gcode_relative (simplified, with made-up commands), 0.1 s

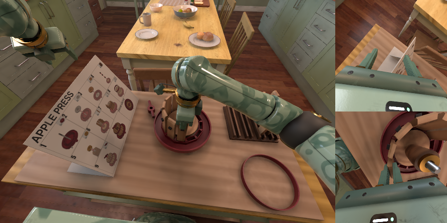R 433 -13 188, -1 0 -100, 100 -3 -1, 11. L 557 424 334, 52 24 -82, 43 -90 1, 72. Base. Head 7 52. Camera 161 9 597, 62 7 -78, 12 -99 0

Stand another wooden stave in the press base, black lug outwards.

T1 G91 G1 X0.2 Y0.2 Z-5.5 A0.0 B0.0 C0.2 S0.0
